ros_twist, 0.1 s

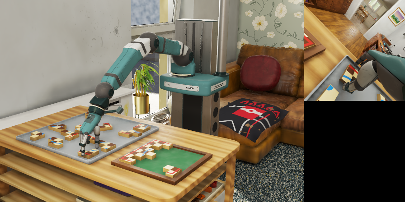R 814 38 33, 0 -2 -100, 100 5 0, 44, tips 15 6 125, 15 87 126, 7 43 74. Base. Camera 1786 1024 610, -79 -56 -27, -58 82 0

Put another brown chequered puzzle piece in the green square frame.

twist: {linear: {x: 0.001, y: -0.001, z: -0.013}, angular: {x: 0.00, y: 0.00, z: 0.00}}
gripper: {position: 0.044}
thumb: {thumb_x: 0.000, thumb_y: 0.000, thumb_z: 0.000}
index: {index_x: 0.000, index_y: 0.000, index_z: 0.000}
middle: {middle_x: 0.000, middle_y: 0.000, middle_z: 0.000}
cmd_vel: {linear: {x: 0.000, y: 0.000}, angular: {z: 0.00}}
